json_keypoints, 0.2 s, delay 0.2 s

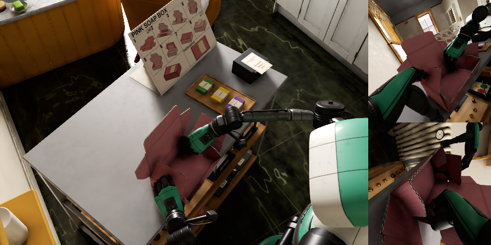R 596 -102 785, 64 -6 -77, 1 100 -6, 0, tips 14 39 123, 22 53 126, 3 49 123, -12 45 120, -28 49 109. L 507 100 826, 29 -41 -87, -80 39 -45, 96, tips 15 12 123, 20 -107 123, 4 -106 125, -13 -107 122, -28 -103 103. Base. Camera 173 475 1904, 36 -47 -81, -80 -60 -1
{"right": {"points": [519.6, -94.8, 876.7, 596.3, -111.6, 785.4, 596.6, -91.6, 784.2], "thumb": [14.2, 39.3, 122.6], "index": [21.6, 52.7, 126.2], "middle": [2.6, 48.5, 123.4], "ring": [-11.7, 45.2, 120.1], "little": [-27.7, 49.1, 109.4]}, "left": {"points": [472.3, 149.7, 929.7, 460.3, 123.2, 799.6, 553.1, 77.4, 852.1], "thumb": [14.8, 12.4, 122.9], "index": [20.0, -107.4, 123.5], "middle": [4.2, -106.0, 125.1], "ring": [-12.7, -107.0, 121.8], "little": [-28.1, -103.0, 103.0]}, "base": [0.0, 0.0, 0.000]}

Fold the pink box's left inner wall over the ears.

{"right": {"points": [524.5, -97.7, 861.2, 599.0, -115.2, 768.2, 599.3, -95.2, 766.8], "thumb": [20.2, 71.3, 105.6], "index": [18.6, 30.2, 115.8], "middle": [4.6, 40.8, 119.6], "ring": [-11.0, 43.3, 119.3], "little": [-28.0, 49.2, 109.4]}, "left": {"points": [467.6, 132.2, 923.6, 452.7, 89.8, 798.1, 557.7, 73.4, 844.8], "thumb": [14.9, 13.4, 122.8], "index": [22.2, -107.1, 123.5], "middle": [4.3, -106.2, 125.1], "ring": [-12.7, -107.8, 121.2], "little": [-28.4, -104.4, 102.2]}, "base": [0.1, 0.0, 0.000]}
